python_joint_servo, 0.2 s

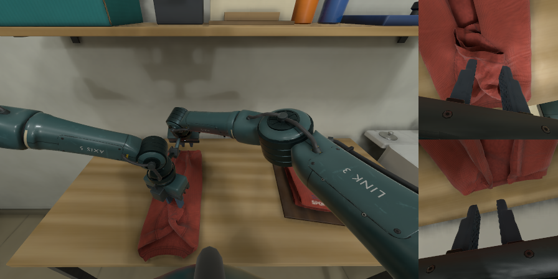R joints 90 -14 -112 43 -102 59 -114, 633 94 892, 50 1 -86, 0 100 1, 23. L joints 102 35 -120 117 -92 60 56, 386 106 868, 3 -10 -99, -40 -91 8, 31. Torso joints 379. Base. Head 0 38. Camera 116 0 1320, 79 0 -62, 0 -100 0
right.servo_j([1.565, -0.244, -1.959, 0.753, -1.779, 1.032, -1.984])
right.gripper.move(0.023)
left.servo_j([1.785, 0.603, -2.091, 2.035, -1.599, 1.039, 0.983])
left.gripper.move(0.031)
torso.move(0.379)
base.move(0.000, 0.000, 0.000)
head.move(0.002, 0.662)

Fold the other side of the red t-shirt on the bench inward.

left.servo_j([1.785, 0.501, -2.090, 1.979, -1.563, 1.115, 0.928])
